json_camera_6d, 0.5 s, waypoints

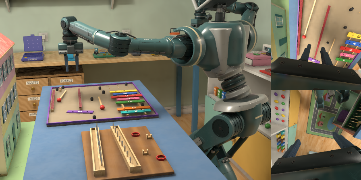R 377 -299 2121, 2 96 26, -75 19 -63, 110. L -294 -100 1677, 1 96 28, 98 -6 16, 34. Base. Camera 505, -2 -96 -26
{"right": {"position": [0.377, -0.299, 2.121], "rotation": [0.656, 0.188, -0.731, -0.754, 0.185, -0.630], "gripper": 0.110}, "left": {"position": [-0.294, -0.100, 1.677], "rotation": [-0.175, -0.270, 0.947, 0.984, -0.062, 0.164], "gripper": 0.034}, "base": [0.000, 0.000, 0.000]}

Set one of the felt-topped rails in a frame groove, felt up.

{"right": {"position": [0.377, -0.299, 2.121], "rotation": [0.656, 0.188, -0.731, -0.754, 0.185, -0.630], "gripper": 0.110}, "left": {"position": [-0.292, -0.087, 1.667], "rotation": [-0.175, -0.267, 0.948, 0.984, -0.064, 0.164], "gripper": 0.034}, "base": [0.000, 0.000, 0.000]}
